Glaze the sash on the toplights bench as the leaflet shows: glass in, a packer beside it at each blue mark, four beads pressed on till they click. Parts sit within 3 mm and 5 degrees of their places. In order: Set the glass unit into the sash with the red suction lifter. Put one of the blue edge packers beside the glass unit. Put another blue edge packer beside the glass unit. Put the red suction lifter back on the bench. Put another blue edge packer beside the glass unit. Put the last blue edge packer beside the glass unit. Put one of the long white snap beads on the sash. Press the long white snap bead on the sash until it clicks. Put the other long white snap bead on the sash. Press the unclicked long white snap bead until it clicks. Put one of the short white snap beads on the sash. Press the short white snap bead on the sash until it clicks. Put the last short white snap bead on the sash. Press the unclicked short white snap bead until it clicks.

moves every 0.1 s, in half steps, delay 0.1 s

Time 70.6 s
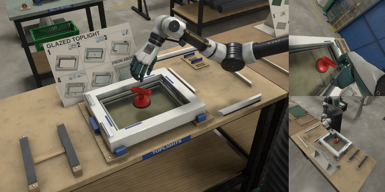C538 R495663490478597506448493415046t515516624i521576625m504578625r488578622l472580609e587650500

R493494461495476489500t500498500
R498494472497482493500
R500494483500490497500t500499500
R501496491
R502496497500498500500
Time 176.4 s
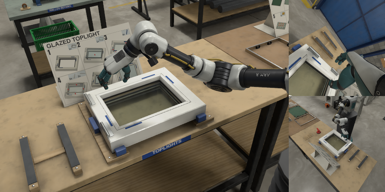C538 R469649462481595525411494455063t515508624i524586625m506586625r490540566l478539560e566644457

hold
hold
hold
hold
hold
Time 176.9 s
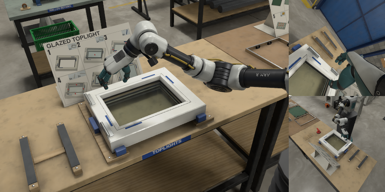C538 R469649462481595525411494455063t515508624i524586625m506586625r490540566l478539560e566644457

done
